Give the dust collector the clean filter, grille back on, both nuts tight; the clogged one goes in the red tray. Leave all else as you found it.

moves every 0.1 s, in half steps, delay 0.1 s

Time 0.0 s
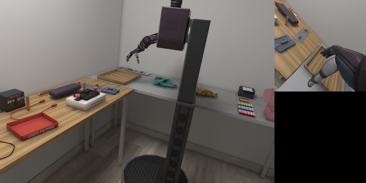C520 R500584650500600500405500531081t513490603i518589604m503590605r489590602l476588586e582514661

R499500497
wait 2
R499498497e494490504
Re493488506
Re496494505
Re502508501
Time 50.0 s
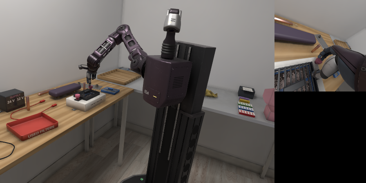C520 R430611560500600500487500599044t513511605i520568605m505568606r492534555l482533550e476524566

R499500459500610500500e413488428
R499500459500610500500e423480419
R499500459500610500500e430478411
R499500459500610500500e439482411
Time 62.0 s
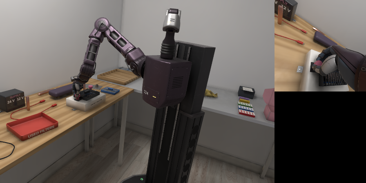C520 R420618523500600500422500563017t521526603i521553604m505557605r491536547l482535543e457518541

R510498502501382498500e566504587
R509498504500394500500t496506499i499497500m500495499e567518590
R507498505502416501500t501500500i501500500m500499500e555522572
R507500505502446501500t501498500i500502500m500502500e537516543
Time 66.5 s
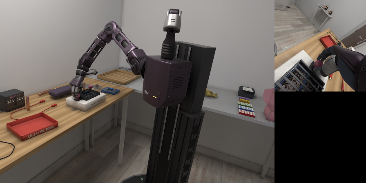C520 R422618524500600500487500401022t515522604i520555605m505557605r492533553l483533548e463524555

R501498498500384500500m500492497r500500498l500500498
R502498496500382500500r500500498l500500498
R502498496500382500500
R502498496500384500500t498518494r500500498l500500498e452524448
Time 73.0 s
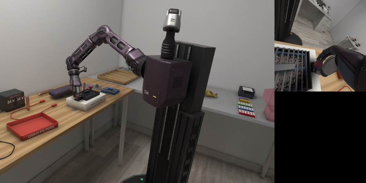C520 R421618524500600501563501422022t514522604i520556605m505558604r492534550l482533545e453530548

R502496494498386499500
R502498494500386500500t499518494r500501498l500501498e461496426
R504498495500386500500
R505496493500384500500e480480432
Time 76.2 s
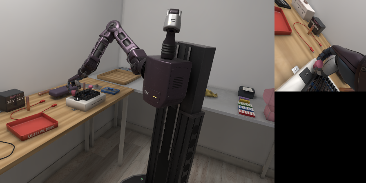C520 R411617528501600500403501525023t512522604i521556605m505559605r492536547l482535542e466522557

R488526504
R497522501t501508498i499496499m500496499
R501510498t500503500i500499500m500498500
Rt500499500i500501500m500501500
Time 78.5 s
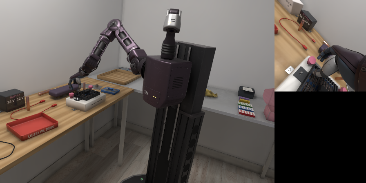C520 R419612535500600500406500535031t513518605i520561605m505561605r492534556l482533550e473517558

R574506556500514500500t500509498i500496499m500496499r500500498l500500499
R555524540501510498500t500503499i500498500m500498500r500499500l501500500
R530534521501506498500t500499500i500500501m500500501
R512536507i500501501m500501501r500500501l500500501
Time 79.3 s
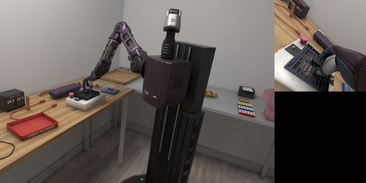C520 R431619545500600500410500543018t513524605i520554606m505554605r492534556l482533550e479521565

Rt500505500i500493499m500495500
Rt500504500i500492499m500499500
Rt500505500i500498499
Rt500503499i499496499m500497499
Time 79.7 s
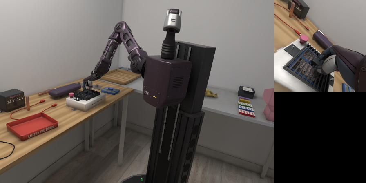C520 R431619545499600500410500543011t513529605i520552606m505552606r492534555l482533550e479521565

Rt500510497i498493498m500493498r500500498l500500498
R502500496t501515494i498489496m500490496
R502486496t502517493i498488495m499490495r500500497l501500498e501482487
R502466496l501500498
R500440494500498500500i498490496m499491496r500500498
R497426486500492500500i498490497m500492497r500500498l500500498e545448479
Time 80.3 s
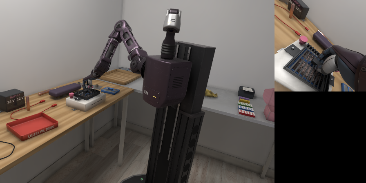C520 R431615545500600500410500543009t513529604i520550605m505550605r492534553l483533548e482514562

R482436458500472500500r500500498l500500498e538476498
R465458427500448500500e513506512
R452482405500432500500r500500498l500500498e475516503
R448494395500424500500
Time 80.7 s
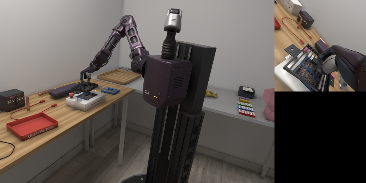C520 R427603534500600500402500518009t513529604i520550606m505551605r492534550l482533546e485512561

R447498390500422500500
R446500388500420500500r500501498l500501499
R447502390500422500500
R450510395499426502500
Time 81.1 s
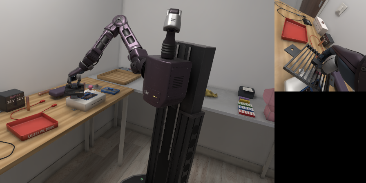C520 R416603512501600501407501464009t513529604i520550606m505551605r492534548l482534544e470511550

R463538420497444501500
R479568451498464499500r499501499l500501499
R491588479
R498594495499494502500
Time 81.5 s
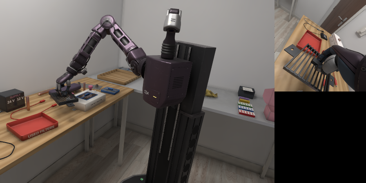C520 R409613498501600501425501433009t513529604i520550606m505551605r492535547l482535543e456521545

R502590501
R502578501
R503558499
R503536499t501513496i499492497m500494497r500501500
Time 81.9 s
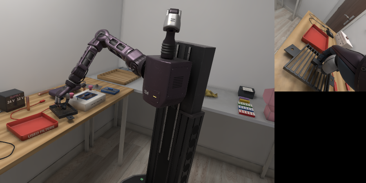C520 R409630498500600500426500432009t513529604i520550606m505551605r491535547l482535543e452540553

R503514499t500504499i500497499m500498499r500501500
Rt500499500i500501500m500501500r500499500
R502502501t500497500i500504500m500504500r500499500
Rt500496500i500506500m500505500
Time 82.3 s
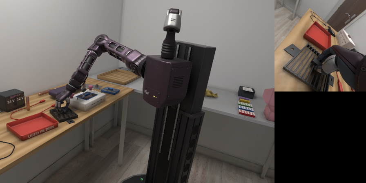C520 R409633498500600500426500433012t513527604i520551606m505552605r491535547l482535543e452542553

Rt500491500i500511500m500508500r500499503l500499503
Ri500511500m500506500
Rt500493500i500510500r500499506l501498505
Rt500496500m500502500l500500503
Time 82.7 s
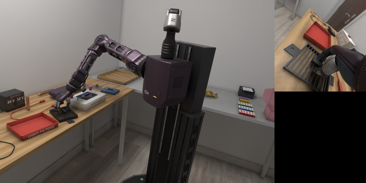C520 R409633498500600500426500433029t512519604i520561605m505559605r492534551l482534546e452542554

R503488499t500497500l500500502
R502462501501502498500i500501500r500500502l500500501
R500434500t500503500i500501500m500499500r500500502l501499502
R503416499t501511498i500496500m500496499r500501500l501499501
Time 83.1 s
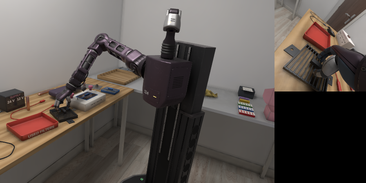C520 R409626498500600500426500433033t512517604i520564605m505560605r492534554l482533549e453534551

R505412504500504500500t500503500m500499500r500500501l500500501
R508414512500510500500i500496500l500500501
R518432535500526500500t500499500i500500501m500499500
R533458567500548500500t501508499i500498500m500496499r500500499l500500499
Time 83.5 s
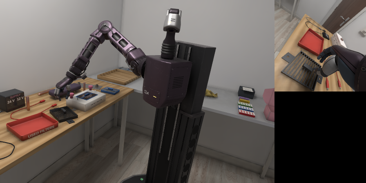C520 R409611500500600500422500437026t513521604i520560605m505559605r492534555l482533550e461517548

R546482590500564500500t500502500i500499500m500499500r500501500l501500500e576506578
R553496599501572498500t500497501i500498500m500502501r500500501
R553500597503574499500r500500501l500500501
R552502596503574499500
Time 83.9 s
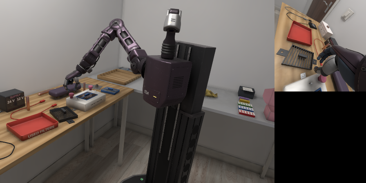C520 R420607521500600499401500485025t513521604i520559606m505558605r492534556l482533550e477519563

R549502598503572499500
R549504598503572499500
R542516582503562499500
R529536557502544501500
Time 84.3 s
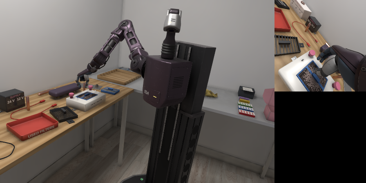C520 R430608540500600499406500533026t513520605i520559606m505559606r492534556l482533550e488518567

R515552532503524499500
R506560511
R502556501
R500546496
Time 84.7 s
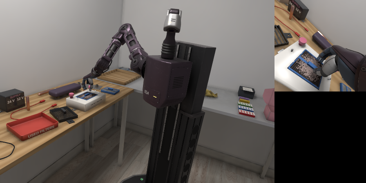C520 R432620545501600500410501543026t513520605i520559606m505559606r492534556l482533550e484527571

R499530497t500506500i500494500m500494500
R501514498
R501506498t500506500i500494500m500494500
Rt500505500i500493500m500494500
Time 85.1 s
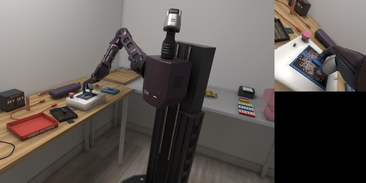C520 R431624545500600500410500543017t513525605i520555606m505554606r492534556l482533550e481530572

Rt500505500i500493500m500494500
Rt500505499i500493499m500499499
Rt500502500i500496499m500498499
Rt500508498i499494498m500495498r500500499l500500499
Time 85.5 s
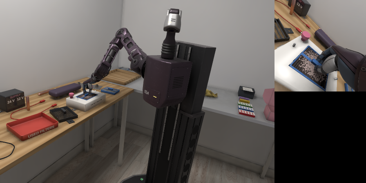C520 R431623545500600500410500543009t513529605i521550606m506550606r492534556l482533550e481530572

Rt501514495i498491497m499491497r500500497l501500498
R502500494t502519493i498489496m499490496
R504488495t502518493l501500498
R503472497t502518493i498488496m499489495r500500498l501500498
R502448496500500500500r500500498
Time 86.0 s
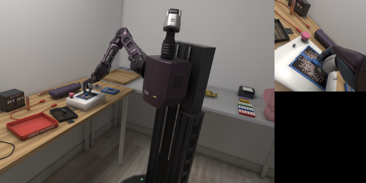C520 R431621545500600500410500543007t513530605i521549606m505549606r492534553l483533548e483528571

R499430497500504500500r500500498l500500498
R490424504500520500500
R477428510500540500500m500491496r500500498l500500498
R456450517500568500500
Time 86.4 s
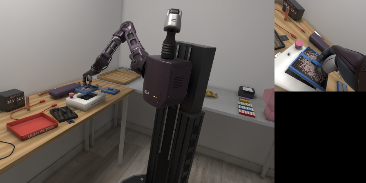C520 R428605547500600500420500560007t513529605i521548606m505549606r492534550l482533545e487518567

R446476521500586500500e434514477
R454496518500578500500r500501498l500501499e428512471
R469500513500556500500e443498464
R485500505500530500500e467494474
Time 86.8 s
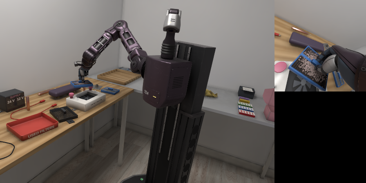C520 R420604550501600500455501590007t513529605i521548606m505549606r492534548l482534544e475519561

hold
Rr499501499l500501499
hold
hold
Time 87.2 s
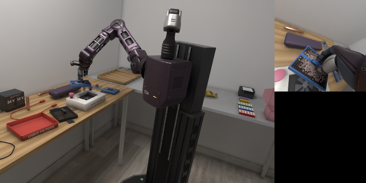C520 R419604550500600500460501591007t513529605i521548606m505549606r491535548l482535543e473518560

B501500503
B504500513
B509499528
B514499543
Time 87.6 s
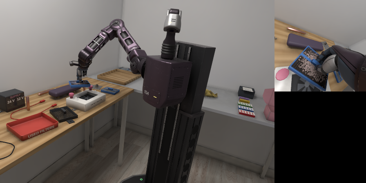C520 R414604542500600499454501589007t513529605i521548606m505549606r491535547l482535543e469518556

B518499554
B521500564
B523500571
B523500573
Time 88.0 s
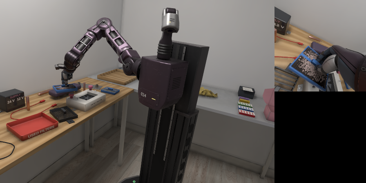C520 R398604509501600500438501579007t513529605i521548606m505549606r491535547l482535543e450518535

B523500574
B522500570
B521499564
B518499555
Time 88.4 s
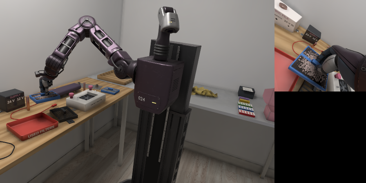C520 R388604473501600500424500564007t513529605i521548606m505549606r491535547l482535543e434518508

B514500543
Rt503519492i497489495r500501499 B509500529
B504500514
hold
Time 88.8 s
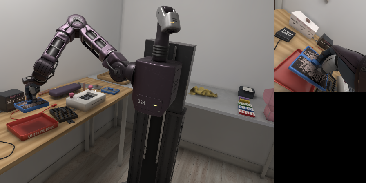C520 R387604459501600500419500559007t513529605i521548606m505549606r491536547l482535543e429518494

hold
hold
hold
R501528498
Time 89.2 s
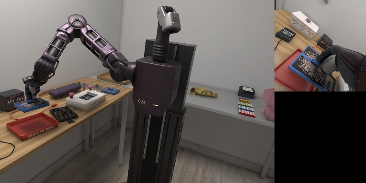C520 R387604460501600500419501559007t513529604i521548606m505549606r491536547l482535543e429518494

R498560499502502501500
R496584500504502502500e459552475
R496590500504502502500e459554468
R500590500e463564481
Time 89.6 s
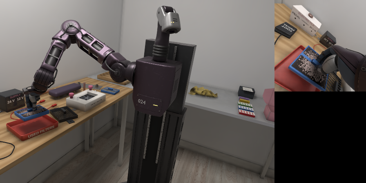C520 R386619460500600502420499560007t513529604i521548606m505549606r491536547l482535543e422528490

R503580499
R504556502500500500500
R502532501t502515495i498492497m500494497
R503514499t501505499i499497499m500498499
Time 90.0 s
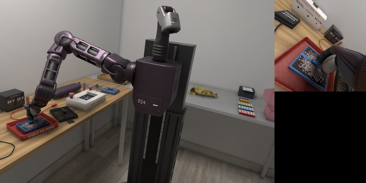C520 R386632460500600502420499560007t513529604i521548606m505549606r491536547l482535543e417539490

R501502498t500499500i500501500m500501500
Rt500497500i500503500m500503500
Rt500495500i500505500m500505500
R503500499t500490500i500511500m500509500r500499503l500500501
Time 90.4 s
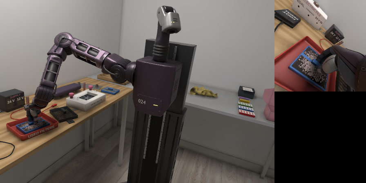C520 R386632460500600502420499560012t512527604i520551606m505552606r491536547l482535543e417540490

Rt500489500i500511500l500498505
Rt500490500i499509499m500504500r500498506l500499503
Rt500493500i499505499r500499503
R503484499i499500500l501499502
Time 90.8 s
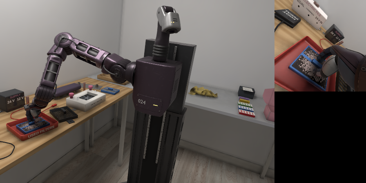C520 R386632460500600502420499560033t512515604i520563605m505559606r491534552l481534546e417540490

R503458499t500501500i500497500r500500504l501499504
R503430499t501508499i500498500m500497499r500500503l501500503
R503412499t501516497i500496499m500494497r500501500l500501500
R503408508500506500500t500501500i500500501m500503499r500500501l500500501
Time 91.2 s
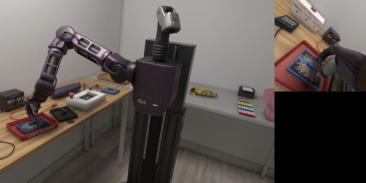C520 R386620460500600502420499560023t513522603i520560605m505556604r491534554l482533549e421528489

R506412522500518500500i500501501m500505501
R510432545500536500500
R517462576498560499500
R517488585497566501500
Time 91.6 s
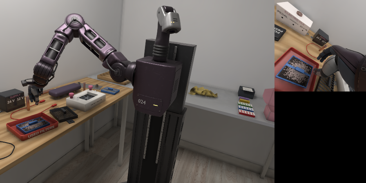C520 R388606469501600501437500578029t513519604i520560606m505561605r492534556l482533550e430516492

R515498571499554502500
R509498542500534500500
R507498516
R504500502502504501500
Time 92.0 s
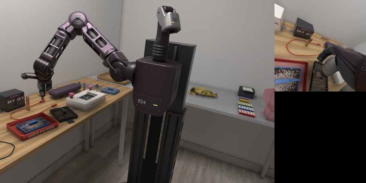C520 R390606479500600499461501592030t513518604i520561606m505561605r492534556l482533550e432515495

hold
R501500498
hold
B498500494
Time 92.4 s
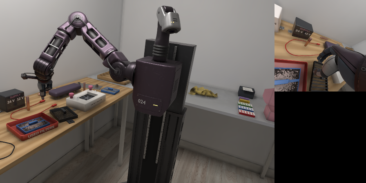C520 R390606479500600500461500592030t513518604i520561606m505561605r492534556l482533550e431515494

B494499484
B489498471
B485497460
B482496450
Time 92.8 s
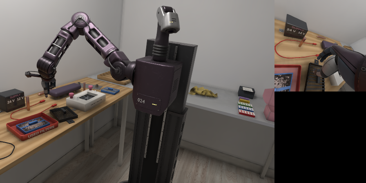C520 R392606494500600501468499595030t513518604i520561606m505561605r492534556l482533550e435515506

B478496442
B475496435
B473496428
B472496424
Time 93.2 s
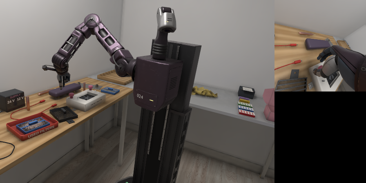C520 R403606530500600500486500599030t513518604i520561606m505561605r492534556l482533550e447515534

B471496421
B471496421
B472496423
B472495425
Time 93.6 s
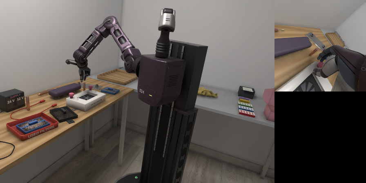C520 R425606571500600500510500600030t513518604i520561606m505561605r492534556l482533550e469515564

B474495430
B476496437
B480497446
B483497454
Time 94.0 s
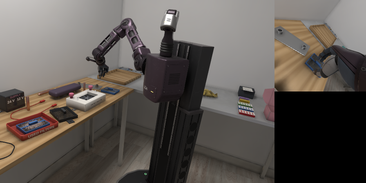C520 R450606599500600500529500596030t513518604i520561606m505561605r492534556l482533550e492515584

B488498465
B492499477
B496499489
hold
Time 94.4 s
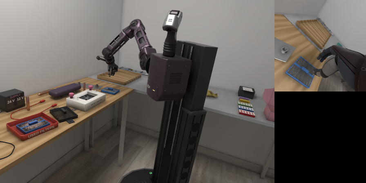C520 R462606609500600500536500593030t513518604i520561606m505561605r492534556l482533550e502515590

hold
hold
hold
hold
R501520498
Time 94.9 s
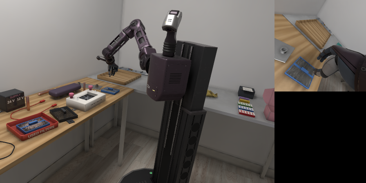C520 R461606609500600500536500593030t513518604i520561606m505561605r492534556l482533550e501515591

R501540498
R498558499
R498564499
R501560498
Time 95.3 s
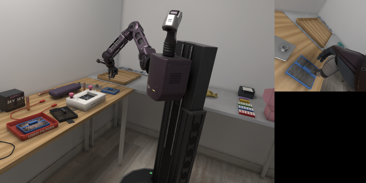C520 R461615609500600500536500593030t513518604i520561606m505561605r492534556l482533550e497522594

R501546498
R501524498
hold
hold
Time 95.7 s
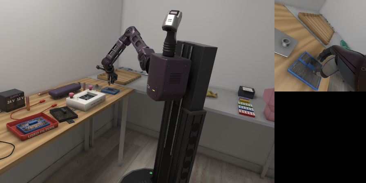C520 R461623609500600500536500593030t513518604i520561606m505561605r492534556l482533550e495527595

hold
hold
R501522498t500503500i500497499m500498499
R501542498t501509499i500494499m500495499r500500498l500500498
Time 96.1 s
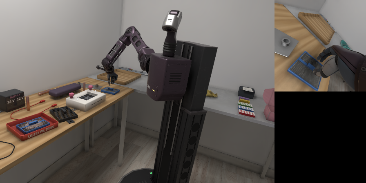C520 R461626609500600500536500593027t513520604i520559605m505560605r492534556l482533550e494528596

R501548498t500503500i500497500m500498500r500500499l500500499
R501538498t500507498i500496499m500496499r500500498l501501498
R501522498499502502500t499502501i500496501m500496501r500500501l501500501
R501510498
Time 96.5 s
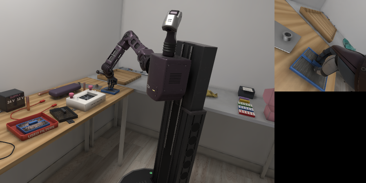C520 R461633609500600500537500593016t513526604i520554605m505555605r492534555l482533549e492535598

R501502498500500500500t500500501i500497500m500496500l500500501
Rt500504501i500494500m500495500
Rt500505500i500494500m500495500
Rt500505500i500494500m500495500
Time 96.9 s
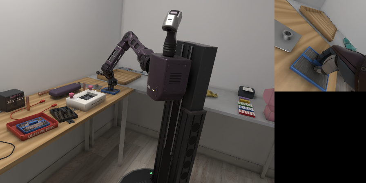C520 R461633609500600500536500593010t512527605i520550606m505550606r492534555l482533550e492536598

Rt500503499i500497499m500499499
Rt501510497i499495498m500497498r500500499
Rt502517494i498492497m500494497r500500497l500500498
R499486497t502521492i498490496m499491496
